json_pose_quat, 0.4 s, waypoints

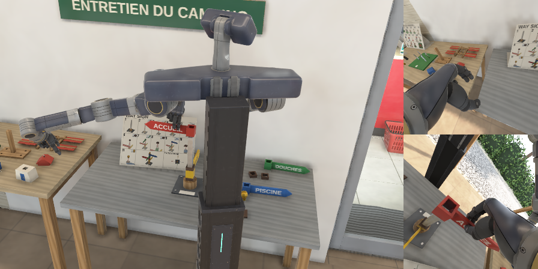R 393 134 1091, 0 14 -99, -96 26 4, 3, tips 16 35 124, 24 54 126, 6 53 124, -10 43 56, -22 42 51. L 314 683 1039, 15 -40 -90, -94 -35 0, 56, tips 15 -12 125, 24 -82 125, 6 -83 125, -10 -40 66, -21 -40 59. Base. Camera -1229 253 1938, 87 -13 -48, -13 -99 3
{"right": {"position": [0.393, 0.134, 1.091], "rotation": [0.041, -0.606, 0.792, 0.057], "gripper": 0.003, "thumb": [0.016, 0.035, 0.124], "index": [0.024, 0.054, 0.126], "middle": [0.006, 0.053, 0.124], "ring": [-0.010, 0.043, 0.056], "little": [-0.022, 0.042, 0.051]}, "left": {"position": [0.314, 0.683, 1.039], "rotation": [0.126, 0.802, -0.556, 0.178], "gripper": 0.056, "thumb": [0.015, -0.012, 0.125], "index": [0.024, -0.082, 0.125], "middle": [0.006, -0.083, 0.125], "ring": [-0.010, -0.040, 0.066], "little": [-0.021, -0.040, 0.059]}, "base": [0.000, 0.000, 0.000]}

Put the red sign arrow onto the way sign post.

{"right": {"position": [0.393, 0.132, 1.071], "rotation": [0.045, -0.600, 0.797, 0.052], "gripper": 0.000, "thumb": [0.016, 0.049, 0.119], "index": [0.022, 0.047, 0.123], "middle": [0.006, 0.046, 0.121], "ring": [-0.011, 0.044, 0.055], "little": [-0.021, 0.041, 0.051]}, "left": {"rotation": [0.124, 0.800, -0.560, 0.175], "index": [0.024, -0.083, 0.125], "middle": [0.006, -0.082, 0.125], "little": [-0.022, -0.040, 0.060]}, "base": [0.000, 0.000, -0.001]}
